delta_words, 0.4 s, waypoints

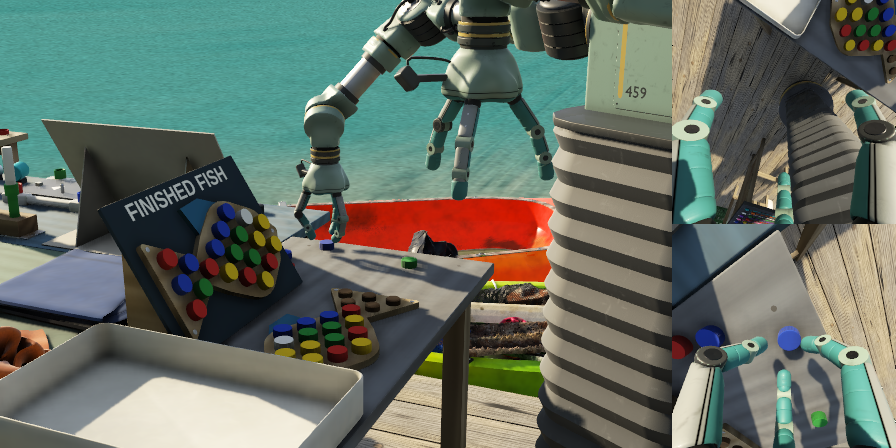R -26 561 1748, 0 100 0, 100 0 10, 44, tips 0 -30 147, 27 15 147, -26 15 146. L 169 260 1041, 0 100 0, -58 0 81, 142, tips 0 82 147, 71 -41 147, -71 -41 147. Base. Camera 601, 0 30 95, 100 1 0

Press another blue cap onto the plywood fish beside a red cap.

R left 2 down 2 away 12 tipaway 0 open 1t500500500i499500499m500501500 L near 1 tipaway 0 B500500500
